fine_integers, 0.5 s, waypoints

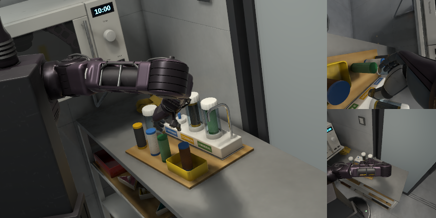R 236 -377 151, 43 -23 -87, 44 90 -1, 53, tips 13 6 104, 18 72 106, 3 72 105, -11 72 102, -23 74 92. Base. Camera -1150 -491 845, 91 8 -41, 0 -98 -18
23590,-37684,15094,5986,25718,-1744,5281,1286,644,10437,1823,7174,10571,293,7195,10505,-1075,7167,10238,-2301,7357,9187,0,0,0

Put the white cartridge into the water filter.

33245,-30050,13137,4863,26324,-1210,5369,1294,654,10440,1819,7184,10569,291,7215,10480,-1072,7162,10240,-2364,7415,9203,-8,3,-2
